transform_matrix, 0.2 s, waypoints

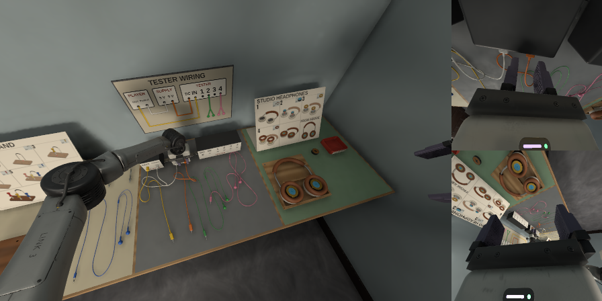R 388 -481 422, 23 16 -96, -96 20 -20, 94. L 641 218 76, 1 0 -100, 26 -97 0, 30. Base. Head 0 54. Camera 233 0 736, 58 0 -81, 0 -100 0
right matrix: -0.158 -0.960 0.230 0.388 -0.967 0.198 0.162 -0.481 -0.201 -0.197 -0.960 0.422; gripper: 0.094
left matrix: 0.966 0.260 0.010 0.641 0.260 -0.966 0.002 0.218 0.010 0.000 -1.000 0.076; gripper: 0.030
base: 0.000 0.000 0.000
head: -0.001 0.950

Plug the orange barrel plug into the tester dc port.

right matrix: -0.158 -0.960 0.230 0.388 -0.967 0.198 0.162 -0.481 -0.201 -0.197 -0.960 0.421
left matrix: 0.964 0.260 0.051 0.610 0.260 -0.966 0.010 0.232 0.052 0.003 -0.999 0.111
